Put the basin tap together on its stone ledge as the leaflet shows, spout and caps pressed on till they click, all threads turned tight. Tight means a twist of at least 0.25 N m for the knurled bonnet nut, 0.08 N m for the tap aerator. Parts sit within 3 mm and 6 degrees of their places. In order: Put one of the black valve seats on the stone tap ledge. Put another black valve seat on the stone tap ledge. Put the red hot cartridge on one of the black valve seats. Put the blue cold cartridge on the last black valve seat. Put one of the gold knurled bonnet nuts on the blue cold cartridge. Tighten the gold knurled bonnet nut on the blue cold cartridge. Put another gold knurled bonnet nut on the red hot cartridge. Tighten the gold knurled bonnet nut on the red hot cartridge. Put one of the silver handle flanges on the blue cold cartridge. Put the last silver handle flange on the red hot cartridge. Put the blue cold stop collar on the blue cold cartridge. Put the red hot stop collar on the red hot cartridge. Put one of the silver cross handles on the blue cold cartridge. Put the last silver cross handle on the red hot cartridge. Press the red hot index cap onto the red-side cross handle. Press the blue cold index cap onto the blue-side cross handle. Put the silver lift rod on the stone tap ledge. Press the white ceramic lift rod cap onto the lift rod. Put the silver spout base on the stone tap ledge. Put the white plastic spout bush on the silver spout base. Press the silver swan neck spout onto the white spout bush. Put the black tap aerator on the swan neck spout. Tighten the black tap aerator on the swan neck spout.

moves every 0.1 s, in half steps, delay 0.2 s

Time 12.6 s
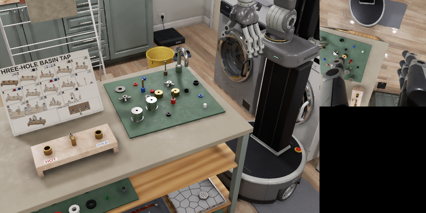C538 R580679577500600500558500419152t500408676i530590678m500590678r470590678e640591653

hold
B500500503
B500500511
B500500521
R502500499 B500500532
B500500541
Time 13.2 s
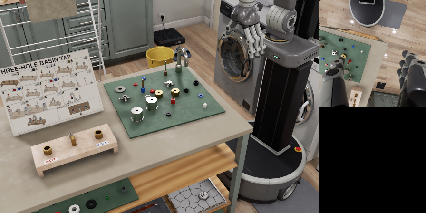C538 R583679574500600500561500421152t500408676i530590678m500590678r470590678e641591652

R502500499 B500500550
B500500558
B500500565
R502500499 B500500570
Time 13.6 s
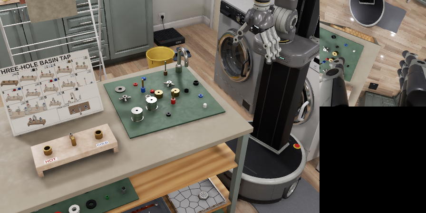C538 R599679563500600500572500430152t500408676i530590678m500590678r470590678e644591649

B500500574
B500500577
B500500578
B500500578
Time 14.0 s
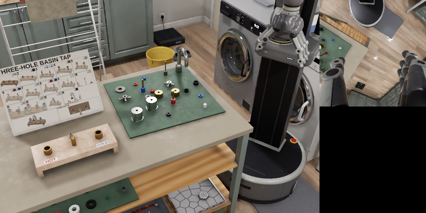C538 R625679552500600500586500448152t500408676i530590678m500590678r470590678e649591646

B500500577
B500500573
B500500569
B500500563
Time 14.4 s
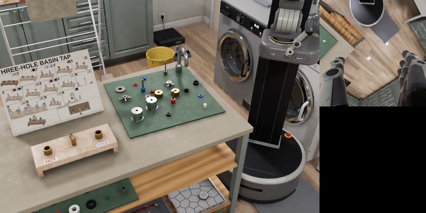C538 R654679547500600500595500470152t500408676i530590678m500590678r470590678e655591644

B500500556
B500500548
B500500539
R498500501 B500500529
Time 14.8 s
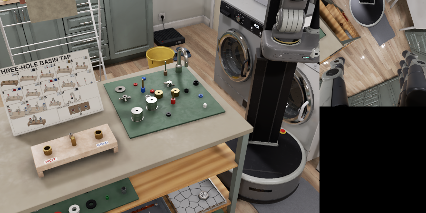C538 R676679548500600500599500487152t500408676i530590678m500590678r470590678e660591643

B500500519
R497498499 B500500509
R497498499 B503500506
R497500499 B510500514
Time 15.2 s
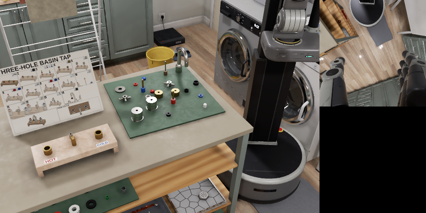C538 R683679549500600500600500493152t500408676i530590678m500590678r470590678e662591644

B519500528
R503502496 B528501540
B535502551
B540502559
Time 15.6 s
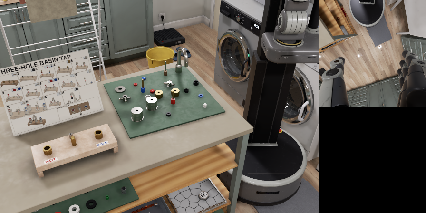C538 R692679543500600500600500501152t500408676i530590678m500590678r470590678e664591636

B544503565
R502500499 B548503571
B550503573
B550503573
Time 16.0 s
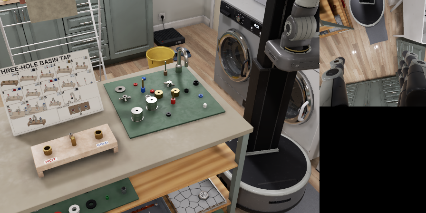C538 R714679534500600500598500519152t500408676i530590678m500590678r470590678e669591623

R501500502 B549503572
B546503568
B542503562
B536502553
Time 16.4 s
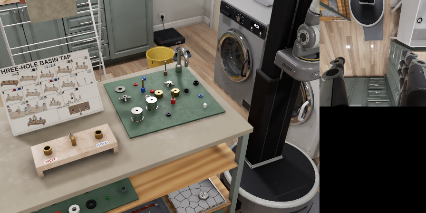C538 R748679527500600500591500542152t500408676i530590678m500590678r470590678e684591600

B529502541
R496498502 B522501531
B513501518
R496500500 B505501507
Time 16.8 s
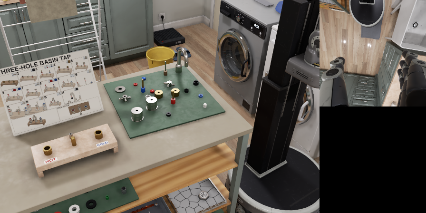C538 R767679527500600500584500554152t500408676i530590678m500590678r470590678e693591590

R496498500 B503501499
R497498499 B505501493
B509500487
B514500482
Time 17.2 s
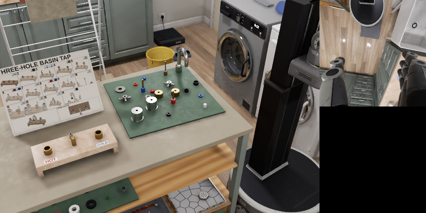C538 R768678526500600500584500555152t500408676i530590678m500590678r470590678e694591589

B518500478
B521500472
R499500498 B525500466
B529499462
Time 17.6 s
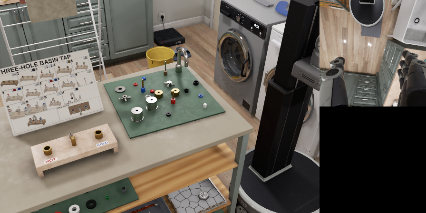C538 R767679513500600500587500549152t500408676i530590678m500590678r470590678e697591581

B532499457
B536499454
B540498449
B542498444
